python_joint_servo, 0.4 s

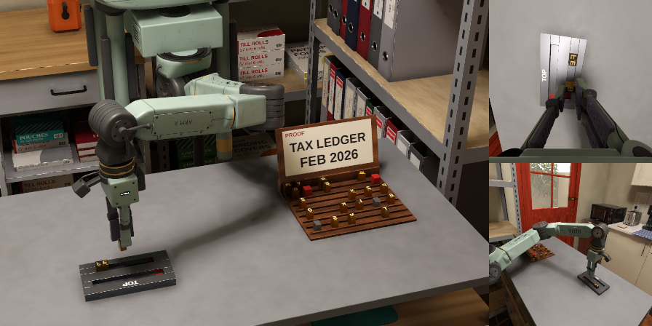R joints -17 105 78 90 74 102 10, 685 -260 91, -1 0 -100, -100 -7 1, 16. Torso joints 598. Base. Camera 1943 -467 998, -81 29 -51, 34 94 0
arm.servo_j([-0.305, 1.836, 1.368, 1.570, 1.297, 1.773, 0.181])
arm.gripper.move(0.016)
torso.move(0.598)
base.move(0.000, 0.000, 0.000)

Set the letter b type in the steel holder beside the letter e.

arm.servo_j([-0.255, 1.804, 1.394, 1.560, 1.336, 1.739, 0.277])
arm.gripper.move(0.010)
